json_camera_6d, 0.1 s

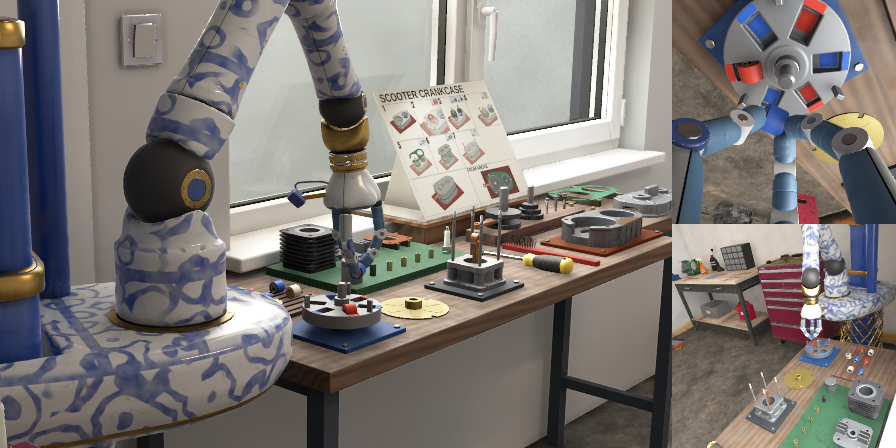R 36 58 1796, 10 97 23, 31 -25 92, 12, tips 0 -24 147, 7 5 147, -7 5 147. Base. Camera 567, 1 -98 -22
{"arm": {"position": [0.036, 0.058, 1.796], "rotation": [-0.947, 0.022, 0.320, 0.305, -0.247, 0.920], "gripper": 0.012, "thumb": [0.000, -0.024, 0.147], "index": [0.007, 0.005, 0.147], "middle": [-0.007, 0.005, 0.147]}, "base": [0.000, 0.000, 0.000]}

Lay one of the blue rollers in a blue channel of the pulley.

{"arm": {"position": [0.047, 0.082, 1.799], "rotation": [-0.958, 0.124, 0.259, 0.227, -0.224, 0.948], "gripper": 0.000, "thumb": [0.000, -0.012, 0.143], "index": [0.001, -0.002, 0.142], "middle": [-0.001, -0.002, 0.142]}, "base": [0.000, 0.000, 0.000]}
